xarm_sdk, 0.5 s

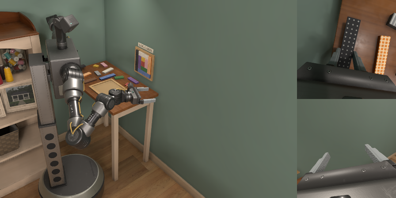R 469 -482 423, 100 -5 -7, -5 -100 -3, 110. L 204 741 48, 31 12 -94, 34 -94 0, 38. Base. Camera -68 -1647 1224, 35 76 -54, 93 -37 7
right.set_servo_cartesian([469.0, -482.3, 423.3, -157.8, -85.7, -24.9])
right.set_gripper_position(850)
left.set_servo_cartesian([203.5, 740.5, 48.4, -179.8, -19.6, 19.9])
left.set_gripper_position(296)
base.move(0.0, 0.0, 0.0)

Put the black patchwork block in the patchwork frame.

right.set_servo_cartesian([468.7, -483.5, 422.9, -156.9, -85.6, -25.8])
left.set_servo_cartesian([264.7, 635.0, 87.1, -180.2, -19.1, 20.1])
left.set_gripper_position(195)
